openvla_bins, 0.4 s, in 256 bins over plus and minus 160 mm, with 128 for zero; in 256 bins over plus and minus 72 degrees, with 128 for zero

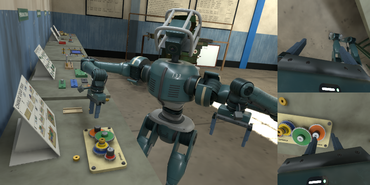R -235 111 1036, -19 95 26, -65 -32 69, 46. L 350 177 784, -9 93 35, -83 -27 50, 110. Base. Camera 607, 10 -93 -34

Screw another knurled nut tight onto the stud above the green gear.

113 101 199 128 76 112 107 128 128 128 128 128 128 255 128 128 128
